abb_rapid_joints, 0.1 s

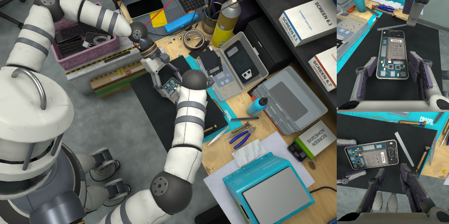R joints 134 -2 62 63 125 77 44, 479 23 100, 0 0 -100, 20 -98 0, 36. L joints 117 57 66 97 139 37 -56, 479 137 45, 20 -74 -64, -93 -35 12, 73. Torso joints 391. Camera 313 -166 928, 12 24 -96, 89 -45 0
T_ROB_R: MoveAbsJ [133.8,-2.3,62.0,63.2,124.7,77.4,44.1], vmax, fine, tool0;
T_ROB_R: g_MoveTo 36.2;
T_ROB_L: MoveAbsJ [116.9,56.5,66.0,97.4,138.7,37.0,-56.4], vmax, fine, tool0;
T_ROB_L: g_MoveTo 73.1;
Set_torso [390.6];

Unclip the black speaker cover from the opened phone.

T_ROB_R: MoveAbsJ [132.9,-2.6,61.7,62.5,124.4,77.0,43.7], vmax, fine, tool0;
T_ROB_L: MoveAbsJ [116.6,57.3,66.6,99.3,138.8,39.2,-58.6], vmax, fine, tool0;
T_ROB_L: g_MoveTo 62.0;
